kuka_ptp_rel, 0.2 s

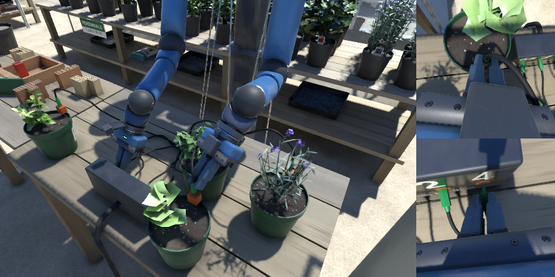R joints -22 20 68 -19 -62 -155, 630 -61 61, 50 -10 -86, 0 -99 12, 11. L joints 11 10 100 19 -69 -26, 637 253 198, 68 -18 -71, -26 -96 -1, 11. Torso joints 819. Base. Camera 946 491 669, -63 -42 -65, -56 83 0

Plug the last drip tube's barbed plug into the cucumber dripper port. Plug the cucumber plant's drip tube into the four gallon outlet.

R: PTP_REL {A1 0.02, A2 0.14, A3 -0.26, A4 0.01, A5 0.09, A6 0.00}
R: GRIP(0.0)
L: PTP_REL {A1 0.05, A2 -0.03, A3 -0.75, A4 0.14, A5 0.71, A6 -0.09}
L: GRIP(0.0)
